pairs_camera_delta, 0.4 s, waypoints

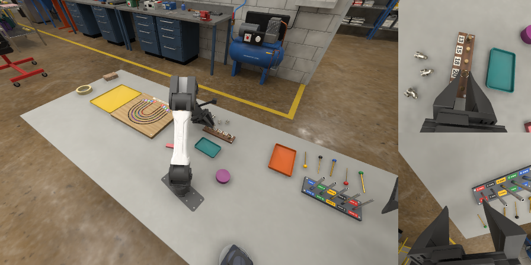R 595 261 466, 1 65 76, -72 -52 46, 75. L 72 -39 851, 54 78 30, -56 60 -57, 17. Camera 646, 0 -69 -73

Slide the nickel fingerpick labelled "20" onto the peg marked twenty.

R: position x=+0 y=+0 z=+0 | L: position x=+0 y=+8 z=+6 rotation rx=-0.4 ry=-0.2 rz=-0.2 grip=-2
